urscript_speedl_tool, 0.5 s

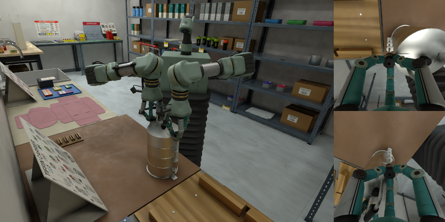R -52 413 790, 0 100 0, 77 0 64, 20, tips 0 -17 146, 17 8 146, -16 11 146. L 56 413 661, 0 100 0, -93 0 36, 21, tips 0 18 146, 14 -11 146, -18 -7 146. Base. Camera 1499, 2 43 90, 100 -4 0

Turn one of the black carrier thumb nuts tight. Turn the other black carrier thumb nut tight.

speedl(in_tool([0.000, 0.001, -0.002, 0.00, 0.00, -0.21]), a=5) # right
rq_move(203) # right
set_thumb([0.000, -0.036, 0.013]) # right
set_index([0.051, 0.018, 0.021]) # right
set_middle([-0.040, 0.033, 0.022]) # right
speedl(in_tool([0.001, -0.001, -0.003, 0.00, -0.01, -0.21]), a=5) # left
rq_move(204) # left
set_thumb([0.000, 0.038, 0.014]) # left
set_index([0.038, -0.032, 0.019]) # left
set_middle([-0.051, -0.015, 0.021]) # left
set_base([0.000, 0.000, 0.000])
